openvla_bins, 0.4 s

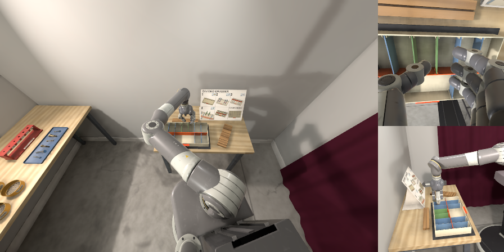R -10 -54 1104, 13 60 79, 99 -6 -11, 35, tips 0 -30 176, 30 28 178, 0 28 178, -30 28 178. Base. Camera 979, 0 -61 -79

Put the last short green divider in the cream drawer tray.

128 104 110 128 128 128 60 128 128 128 128 128 128 128 128 128 128 128 128 128 128 128
